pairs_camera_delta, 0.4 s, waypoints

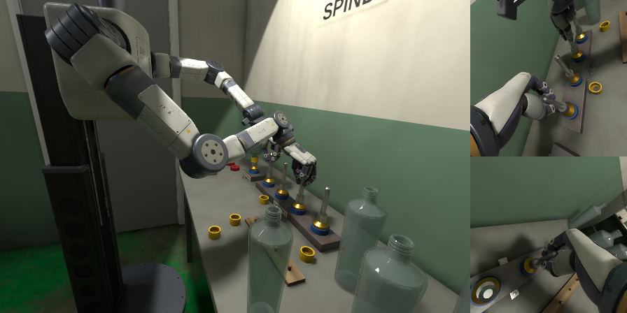R 237 88 745, 0 96 28, 84 15 -52, 7, tips 15 34 124, 24 55 126, 6 56 125, -10 42 56, -22 42 51. L 161 12 948, 0 96 27, -84 -14 52, 7, tips 16 -34 124, 23 -56 126, 6 -56 125, -10 -43 55, -22 -42 51. Base. Camera 1166, 4 -95 -30

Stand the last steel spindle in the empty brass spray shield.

R: position x=+0 y=+2 z=+0 rotation rx=+0.8 ry=-19.5 rz=-6.0 grip=+6 thumb thumb_x=+0 thumb_y=-4 thumb_z=+0 index index_x=+0 index_y=+4 index_z=+0 middle middle_x=+0 middle_y=+4 middle_z=+0 ring ring_x=+0 ring_y=-1 ring_z=+0 little little_x=+0 little_y=+0 little_z=+0 | L: position x=-1 y=+9 z=+2 rotation rx=+0.8 ry=-13.5 rz=-3.9 grip=+5 thumb thumb_x=+0 thumb_y=+4 thumb_z=+0 index index_x=+0 index_y=-4 index_z=+0 middle middle_x=+0 middle_y=-4 middle_z=+0 ring ring_x=+0 ring_y=+1 ring_z=+0 little little_x=+0 little_y=+0 little_z=+0 | base forward=+0 left=+0 turn_left=+0.0
